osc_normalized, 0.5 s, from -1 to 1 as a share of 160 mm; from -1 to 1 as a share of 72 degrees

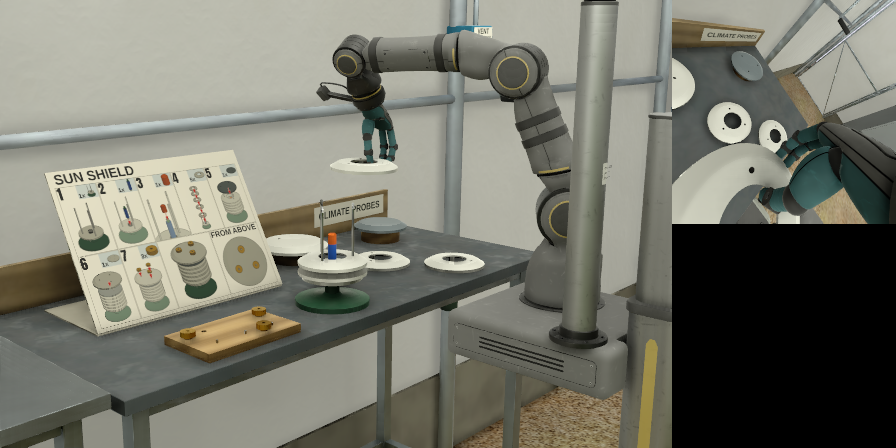R 440 71 1100, -11 15 -98, 10 -98 -16, 35, tips 13 16 104, 20 63 105, 5 64 105. Base. Camera -687 1350 1355, 68 -70 -22, -72 -70 0

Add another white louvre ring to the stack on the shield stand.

[0.040, 0.506, -0.171, -0.003, -0.003, 0.248, 0.49, 0.000, 0.000, 0.000, 0.000, 0.000, 0.000, 0.000, 0.000, 0.000, 0.000, 0.000, 0.000]
